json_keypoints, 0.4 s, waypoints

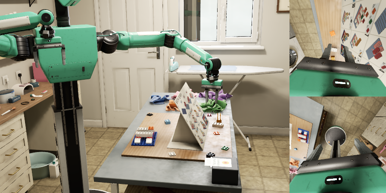R 404 -130 1348, 0 0 -100, 0 -100 0, 110. L 434 732 1054, -1 -1 -100, -73 -68 1, 42. Base. Camera 1979 -308 1604, -89 36 -27, 39 92 -3
{"right": {"points": [404.1, -129.8, 1467.6, 403.9, -64.8, 1347.5, 403.9, -194.8, 1347.6]}, "left": {"points": [434.4, 733.3, 1174.1, 411.0, 710.9, 1054.4, 456.3, 753.2, 1053.7]}, "base": [0.0, 0.0, 0.000]}

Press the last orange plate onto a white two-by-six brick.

{"right": {"points": [403.9, -129.8, 1467.5, 403.8, -64.8, 1347.5, 403.8, -194.8, 1347.5]}, "left": {"points": [455.8, 755.7, 1031.5, 445.5, 725.7, 911.7, 464.7, 784.6, 911.3]}}
